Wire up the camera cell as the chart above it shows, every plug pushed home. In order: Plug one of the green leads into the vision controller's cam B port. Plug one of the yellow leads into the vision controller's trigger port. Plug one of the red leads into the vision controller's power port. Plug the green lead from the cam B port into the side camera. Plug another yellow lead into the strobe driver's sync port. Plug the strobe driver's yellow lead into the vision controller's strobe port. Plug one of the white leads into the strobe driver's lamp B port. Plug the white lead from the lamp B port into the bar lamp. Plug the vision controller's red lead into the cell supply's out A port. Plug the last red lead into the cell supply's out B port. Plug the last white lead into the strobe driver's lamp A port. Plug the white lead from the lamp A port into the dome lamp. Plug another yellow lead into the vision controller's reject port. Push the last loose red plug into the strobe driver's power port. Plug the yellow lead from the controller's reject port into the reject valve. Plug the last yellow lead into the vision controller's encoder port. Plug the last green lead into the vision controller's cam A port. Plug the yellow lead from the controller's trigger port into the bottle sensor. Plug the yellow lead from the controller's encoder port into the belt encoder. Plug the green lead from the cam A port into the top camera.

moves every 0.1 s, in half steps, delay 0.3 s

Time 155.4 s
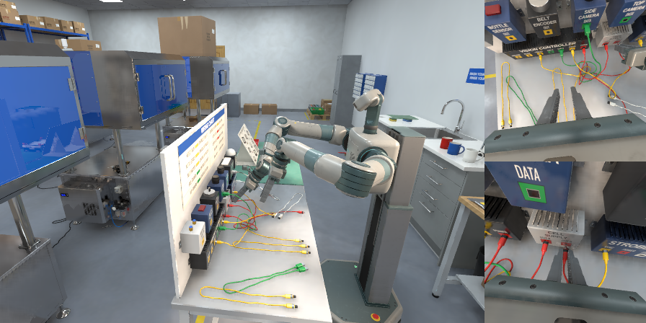C520 R487683585439579508512500599012e560589649 L522642513466594505512499599030e588581437

R480498505
R477498506
R477500506
R477500506
R486498504
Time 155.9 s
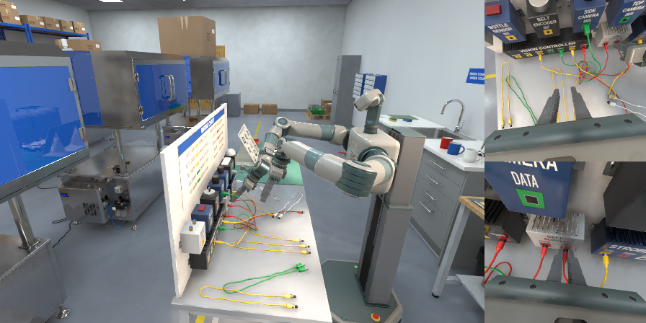C520 R485683586439579508512500599012e560590648 L523641513466594505512499599030e588581437

R493498504
R499498504e499500496
R501498502e500496494
R504498501
R504498501
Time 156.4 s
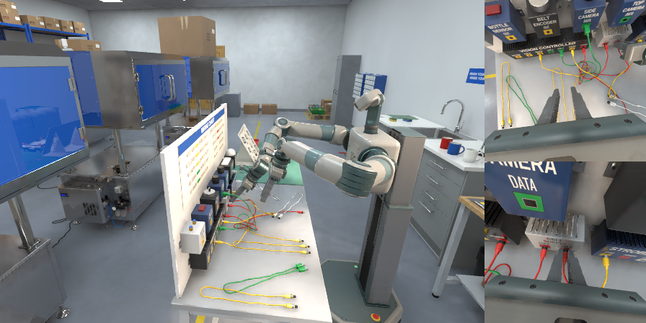C520 R484683586439579508512500599012e560591647 L522641513466594505512499599030e588581437

hold
hold
hold
hold
R506498502
hold
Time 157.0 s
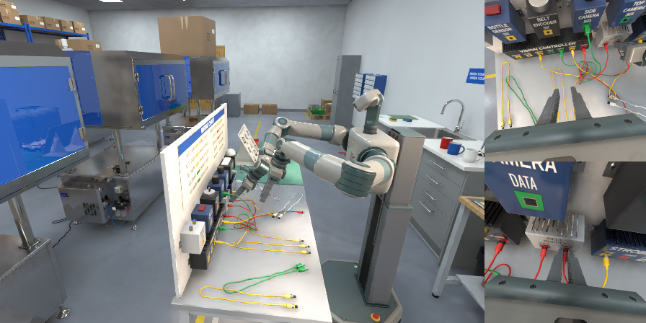C520 R484683586438578508512500599012e560589647 L522642513466594505512499599030e588581437

hold
hold
R506498502501500498518
hold
hold
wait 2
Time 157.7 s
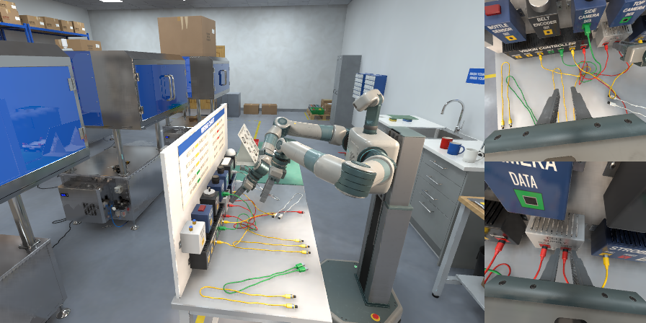C520 R484684586439579508512500599030e560589647 L522642513466594505512499599030e588581437

hold
R506492500
R515480500
R532460497500498500500
R554440493501492498500
R582434484500480494500
R607444477501462490500e520436545
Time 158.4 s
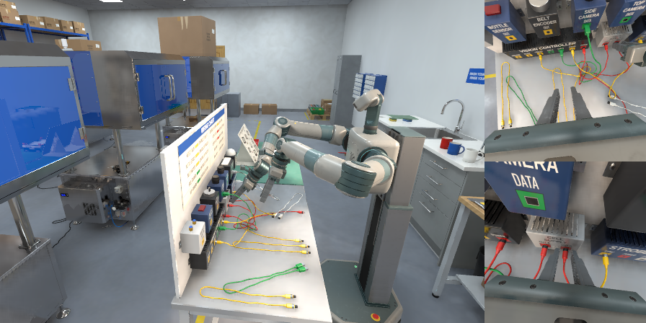C520 R485683586439579508512499599030e560588647 L522642513466594505512499599030e588581437

R629464471502446486500e523442557
R646480464502432486500e523456563
R656496458500426487500e521474564
R661508458498422491500e517490563
R663522456497420495500e512508560
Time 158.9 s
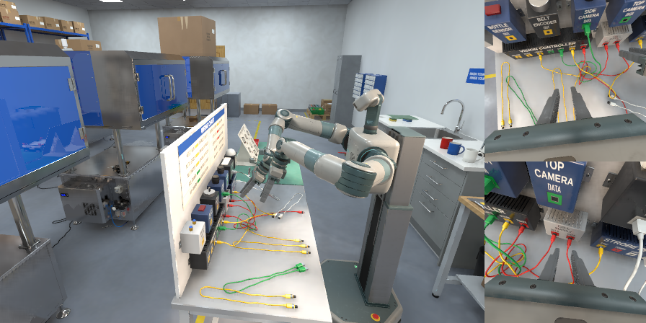C520 R501672582441581498495499600030e563577655 L522641513466594505512499599030e588581437

R662532458494420500500e507530554
R658542459493424504500e500550550
R646548464490432507500e497566547
R624544470491444508500
R592536477492458506500
